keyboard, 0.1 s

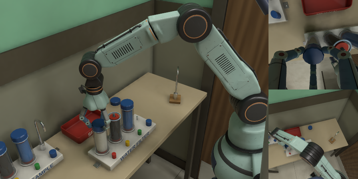R -150 626 737, 0 100 0, 97 0 24, 51, tips 0 -34 146, 29 16 146, -29 17 146. Base. Camera 1619, -1 54 84, 100 2 0

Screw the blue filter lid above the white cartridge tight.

> x15
